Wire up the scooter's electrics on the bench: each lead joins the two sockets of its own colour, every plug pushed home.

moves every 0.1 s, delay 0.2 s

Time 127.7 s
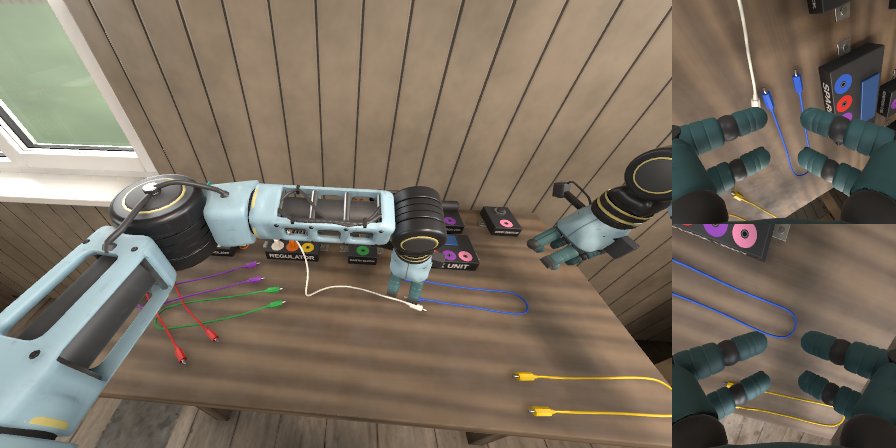C543 R599596332494598517596501527023t519481609i519520609m481519609r481481609e618568253 L533605330521593531537463585022t519519609i519481609m481481609r481519609e444551309

hold
hold
hold
hold
hold
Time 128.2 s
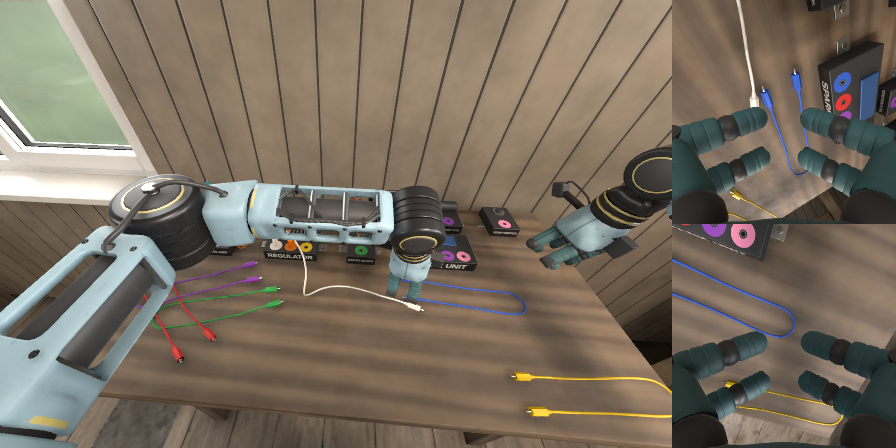C543 R599595332495598517596500528023t519481609i519520609m481519609r481481609e621568253 L534605330521593531536463585022t519519609i519481609m481481609r481519609e447551309

hold
hold
hold
hold
hold
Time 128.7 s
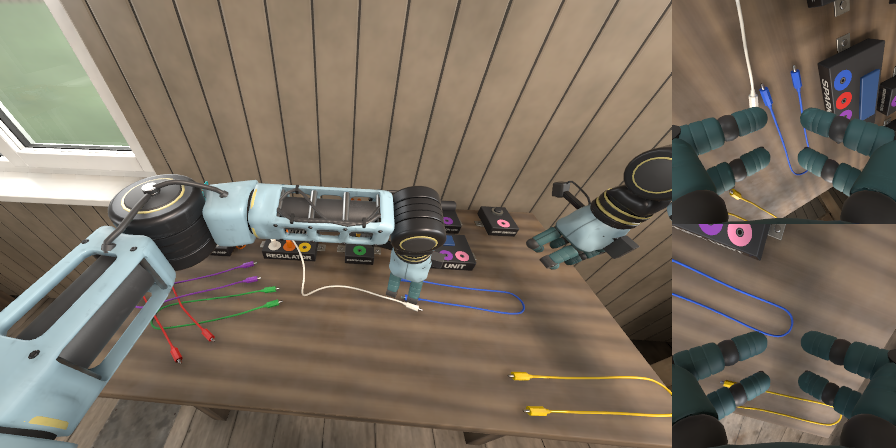C543 R599595332495598517596500528023t519481609i519520609m481519609r481481609e620568253 L534605330521593531536463585022t519519609i519481609m481481609r481519609e446551309

L498508499496500503500
L498519498491500508500
L498534498481500516500
L498543497475500521500
L498542496479500517500
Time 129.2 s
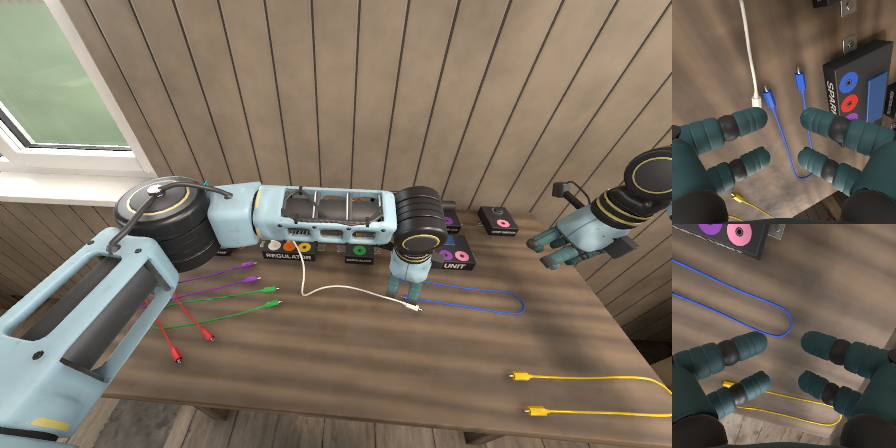C543 R599595332495598517596500528023t519481609i519520609m481519609r481481609e620568253 L534608330518595527538468587022t519519609i519481609m481481609r481519609e448553308

L498534496487500510500
L497521497
hold
hold
hold
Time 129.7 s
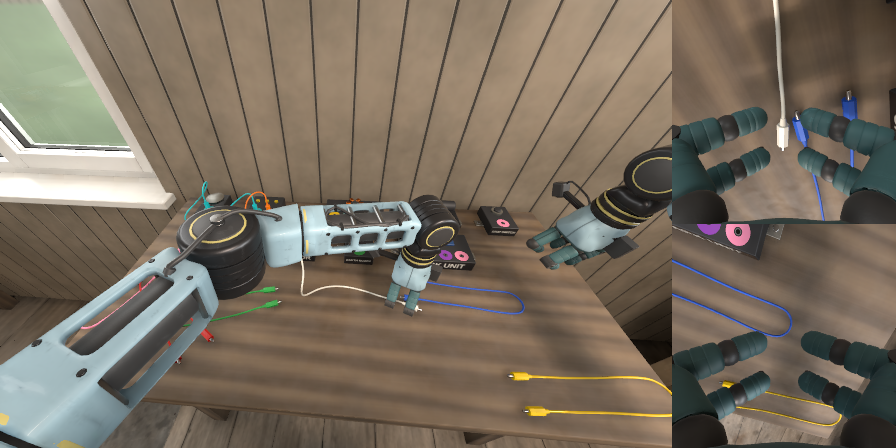C543 R599595332495598517596500528023t519481609i519520609m481519609r481481609e619568253 L532624329497600501541500591022t519519609i519481609m481481609r481519609e461561305

hold
L495501501
L490502502
L485504504501501501500
L481506505
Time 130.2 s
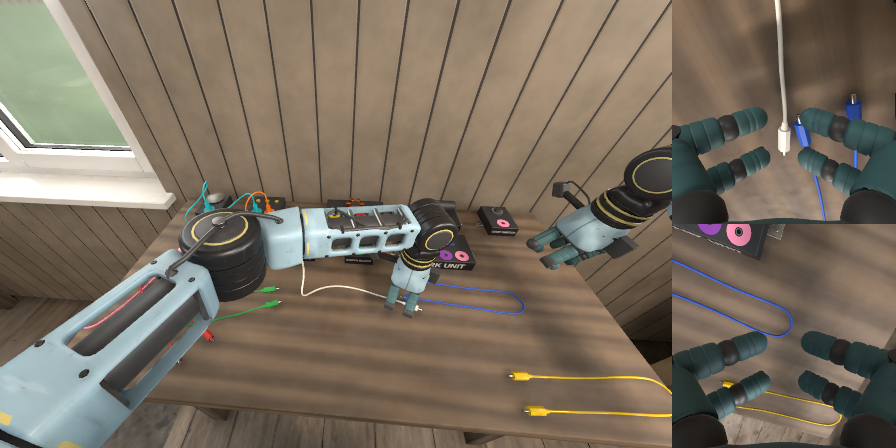C543 R599595332495598517596501528023t519481609i519520609m481519609r481481609e619568253 L532625329497600501541500591022t519519609i519481609m481481609r481519609e461561305

L480509505501501502500
L482512505
L488515503
L493516501
L497514499
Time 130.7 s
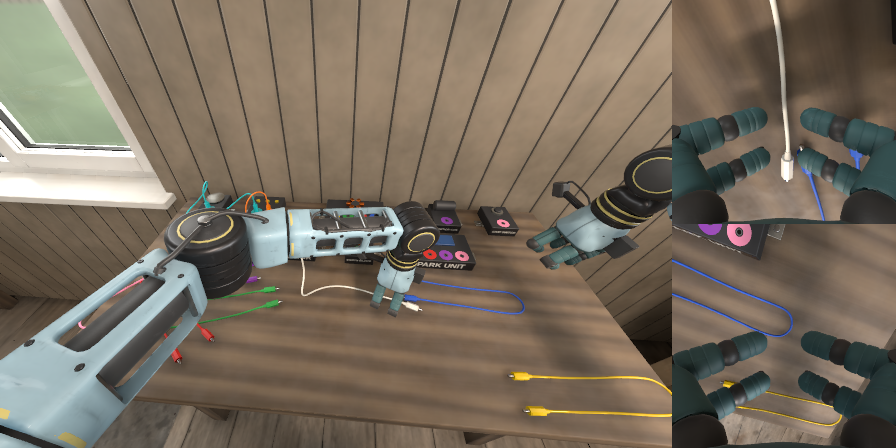C543 R599595332495598517596501528023t519481609i519520609m481519609r481481609e620568253 L525628331495600503542500591022t519519609i519481609m481481609r481519609e455562306

L498510499
L497505496e499500500
L496502492e497498501
L494501487
L492501484m500499501
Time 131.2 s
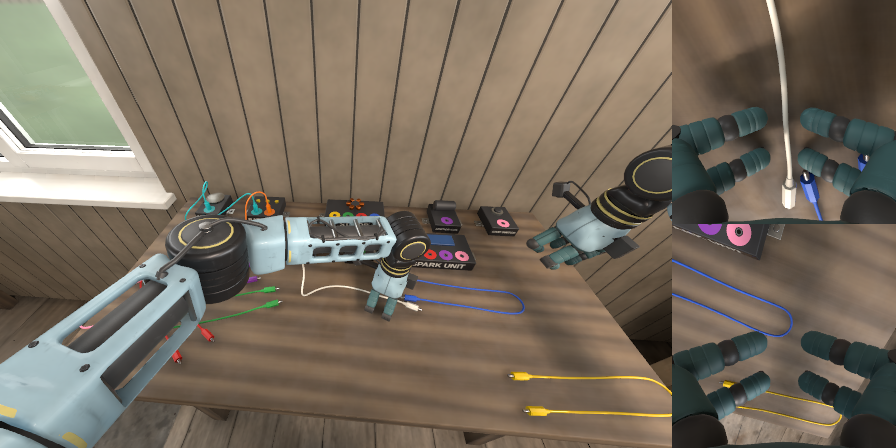C543 R599595332495598517596500528023t519481609i519520609m481519609r481481609e620568253 L523633331495600503542500591022t519519609i519481609m481482609r481519609e454565306

L490501482m500498501
L490501482
L491501484
L493500487
L495495492m500498502
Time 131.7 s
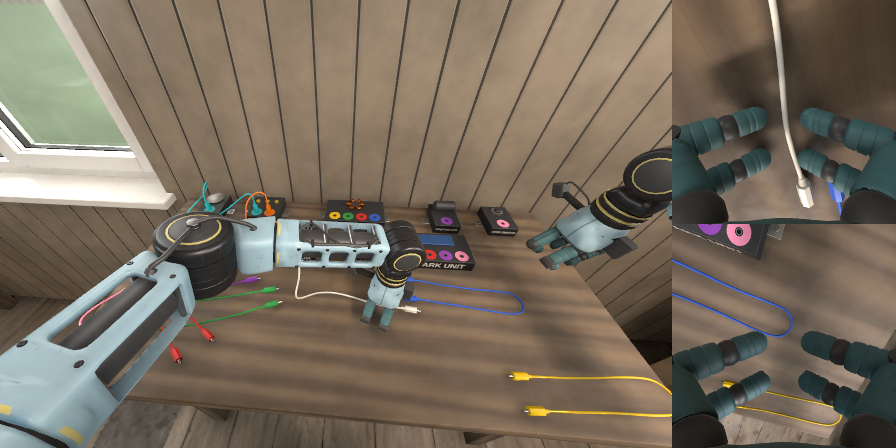C543 R599595332495598517596501528023t519481609i519520609m481519609r481481609e620568253 L521634326496600503542499591022t519519609i519481609m481482608r481519609e449564307

L499489497m500497502r500500501
L506483500500497500500m500499501
L512480501500493499500
L518482499500488499500m500501499
L520486497499486499500
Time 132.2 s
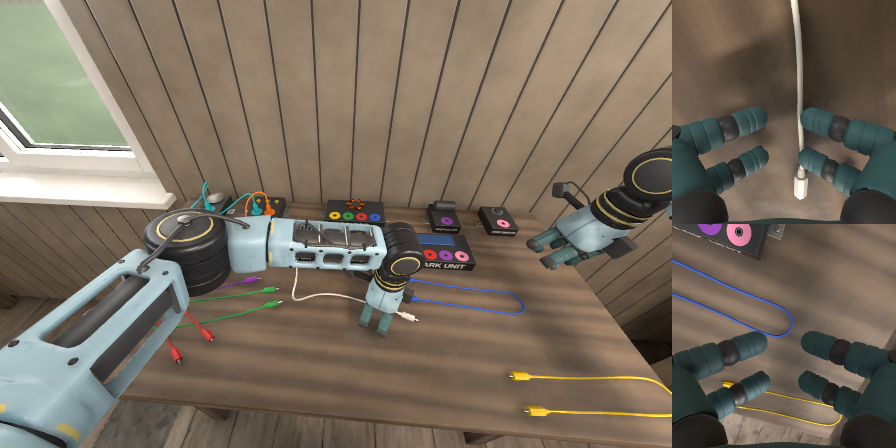C543 R599595332495598517596500528023t519481609i519520609m481519609r481481609e620568253 L520631323495600503542499591022t519519609i519481609m481480610r481519609e448563308

L519490497499487499500
L514493497500490499500
hold
L502498499
hold
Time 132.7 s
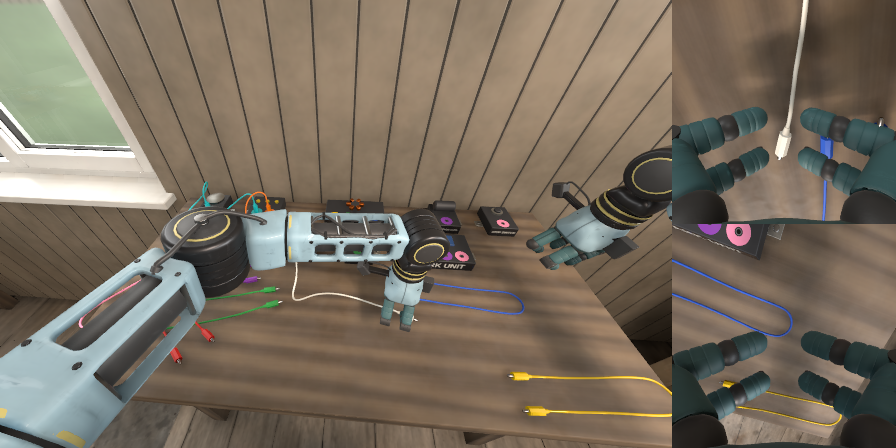C543 R599595332495598517596500528023t519481609i519520609m481519609r481481609e620568253 L528625322496600501525500597022t519519609i519481609m481481609r481519610e455562306

hold
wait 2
Le500506499
Le500513498
hold
hold
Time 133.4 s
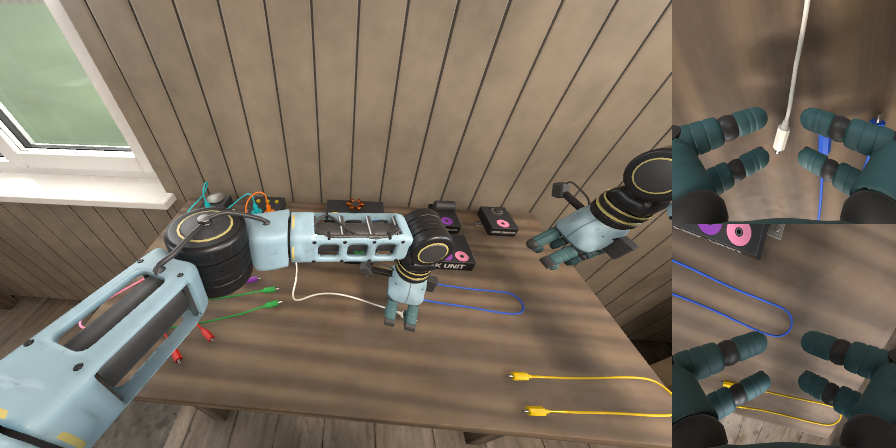C543 R599595332495598517596500528023t519481609i519520609m481519609r481481609e620568253 L529625322496600501523499597022t519519609i519481609m481481609r481519610e456562306

hold
hold
L500502500500503500500
L500506500500508500500
L500512501500513500500
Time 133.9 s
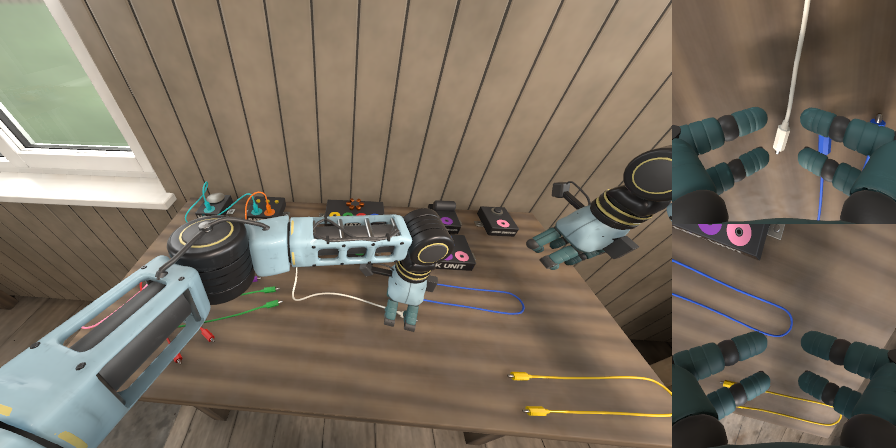C543 R599595332495598517596500528023t519481609i519520609m481519609r481481609e620568253 L529625322496600501523500597022t519519609i519481609m481481609r481519610e456565306

L499516501500517500500
L499519501500515500500
L499520500500511500500
L500516500500506499500
L500512499
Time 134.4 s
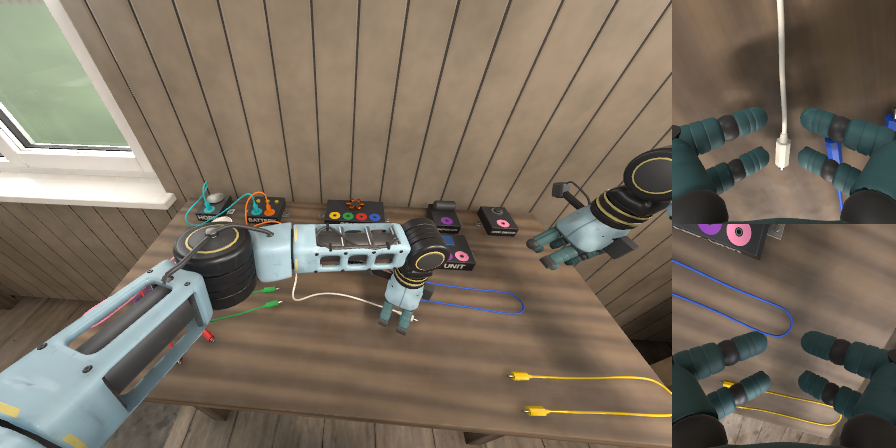C543 R599595332495598517596500528023t519481609i519520609m481519609r481481609e620568253 L529631323496600502542500591022t519519609i519481609m481481609r481519610e456567305

hold
Lr500501501
L498505499500500501500
Lm500499502
hold
Lr500501502
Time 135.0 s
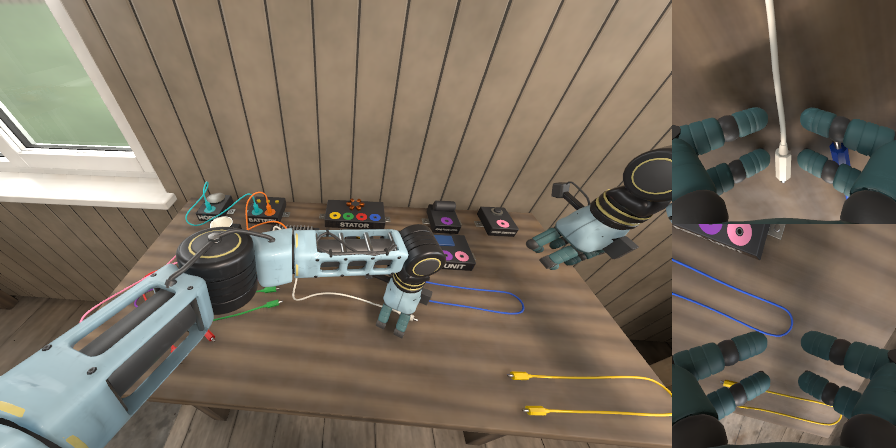C543 R599595332495598517596500528023t519481609i519520609m481519609r481481609e620568253 L530634324498600502545500589022t519519609i519481609m481481608r481519608e457569305

Lt500495501i500505501m500503502r500496502
Lt500495500r500496501
Lt500495500m500504501
Lt500495500i500505500m500504501r500496501
Lt500495500i500505500m500504501r500496501
hold
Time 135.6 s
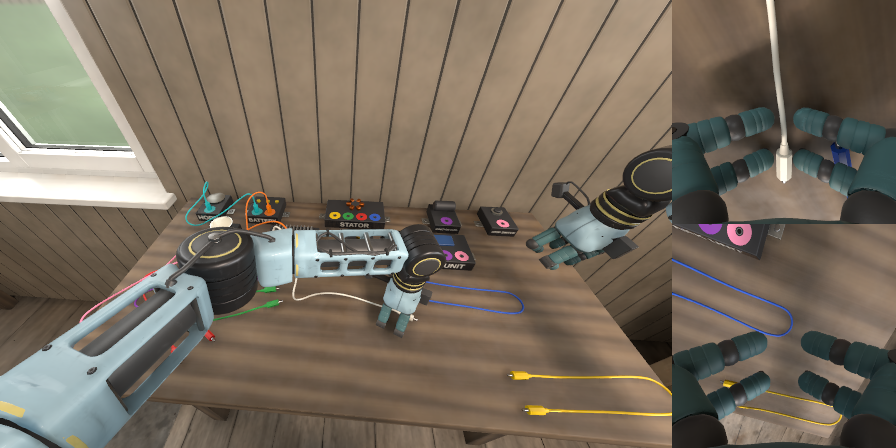C543 R599595332495598517596500528023t519481609i519520609m481519609r481481609e620568254 L529634324497600502545500589012t519514609i519486609m481485608r481515608e457569305

Lt500496501i500504501m500498502r500502502
Lt500496501i500504501
Lt500496501i500504501
Lt500495501i500505501
Lt500497498i500505497m500504499r500496499
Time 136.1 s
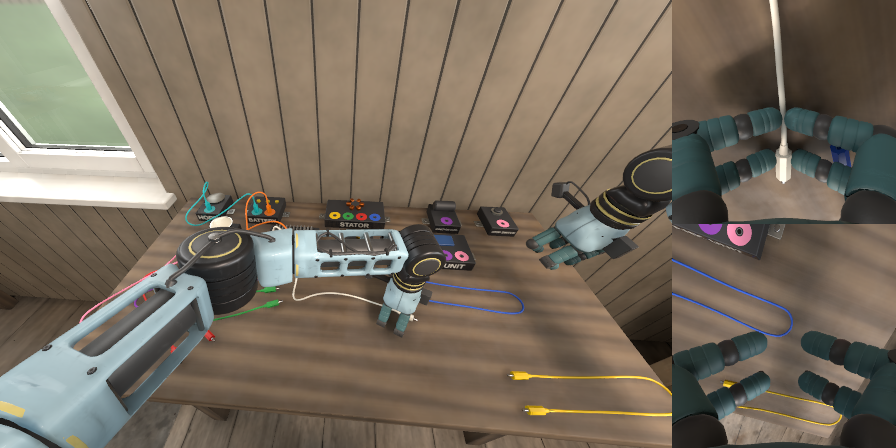C543 R599595332495598517596500528023t519481609i519520609m481519609r481481609e620568254 L529634324497600502545500589000t519507609i519491609m481487607r481513608e457569305

Lt500491492i500515488m500515490r500485490
Lt500485485i500522477m500522480r500478480
Lt500484484i500523474m500522478r500478478
Lt500486486i500521477m500521480r500479480
Li500520478
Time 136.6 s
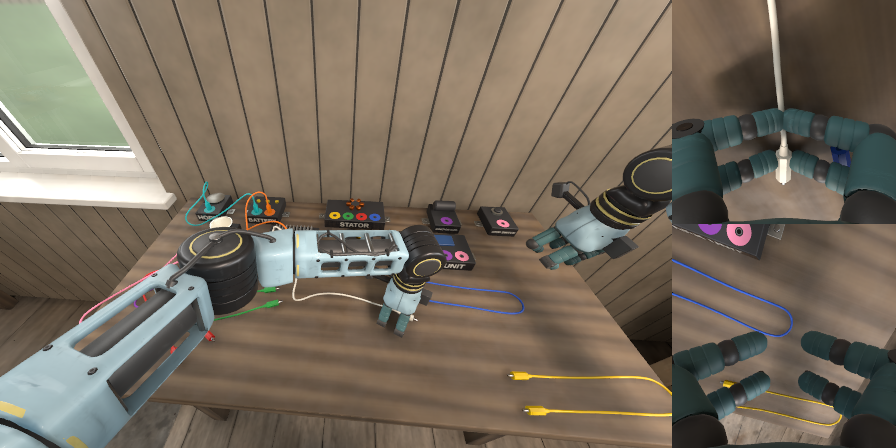C543 R599595332495598517596500528023t519481609i519520609m481519609r481481609e620568253 L529634323497600502545500589000t519505607i519495607m481489606r481511606e457569305

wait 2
L499494499
L499485499500499500500
L499471499501494499500
L497461498502488498500
L491453498504477495500
L483451500506467492500
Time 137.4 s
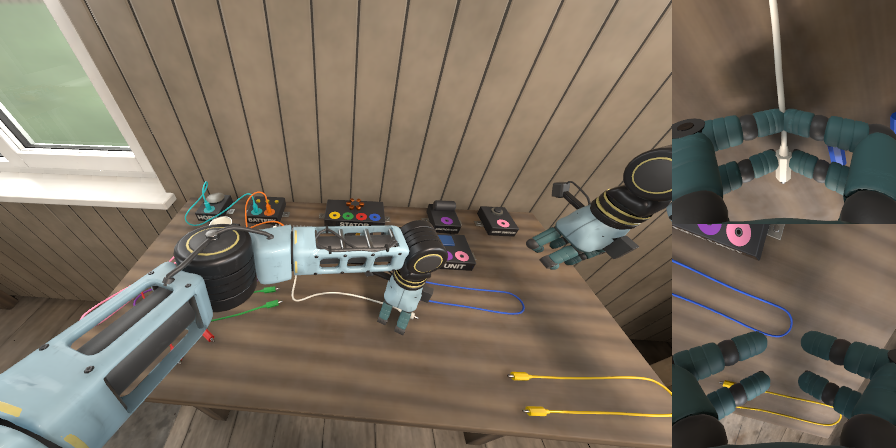C543 R599595332495598517596501528023t519481609i519520609m481519609r481481609e619568253 L529630323497600502543500590000t519504607i519495607m481489606r481511606e456568305

L472458504506460489500
L464468507506457487500
L459481510504455485500
L459490511503454484500
L460496511502453483500
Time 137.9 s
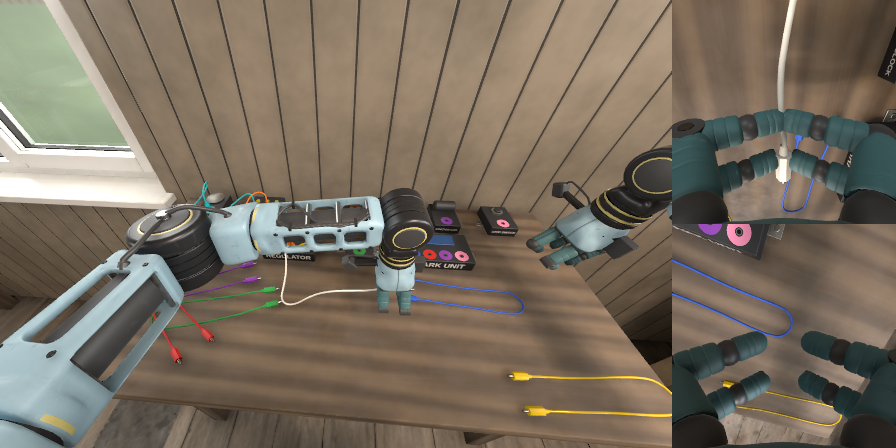C543 R599595332495598517596501528023t519481609i519520609m481519609r481481609e620568253 L522612324507599511497489599000t519504607i519495607m481489606r481511606e442562308

L462499510501453481500
L464499511499453479500e452511486
L465499511498454478500
L467499512496455477500
L468498513496455475500
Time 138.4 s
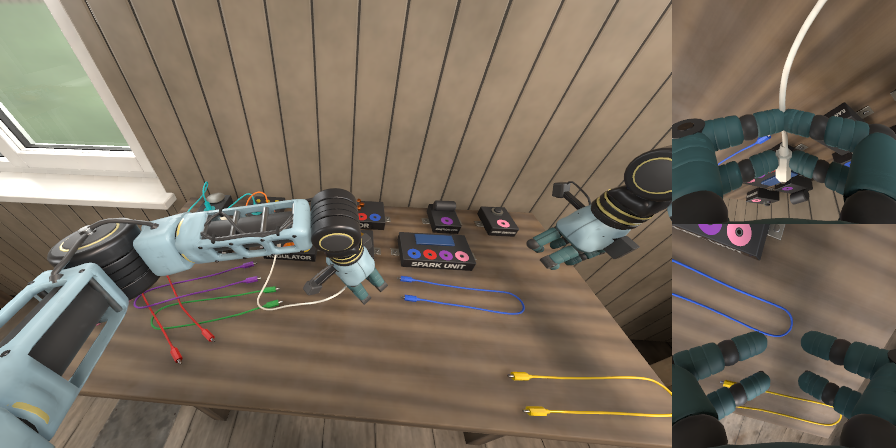C543 R599595332495598517596501528023t519481609i519520609m481519609r481481609e620568253 L506609330522594525432496573000t519504607i519495607m481489606r481511606e418567305

L469497514494456473500
L469496514493457472500
L470495515492458471500
L470494516491459469500
L469493517489460468500
